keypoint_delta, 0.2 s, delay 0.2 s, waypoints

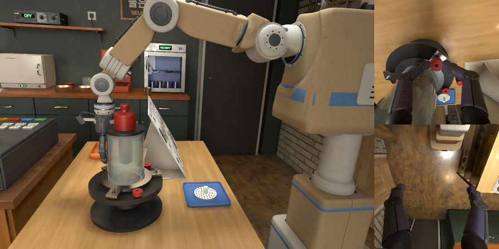R 587 6 1127, 0 100 0, -99 0 -13, 126, tips 0 -74 146, 0 74 147. L -244 328 730, 0 100 -1, -4 1 100, 20, tips 0 19 145, 0 -18 146. Base. Camera 480, 1 27 96, 100 -4 0

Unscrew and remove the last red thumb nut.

R500500500499500500499500500 L482499460502501486500501515t500486494i500522491 B500500500
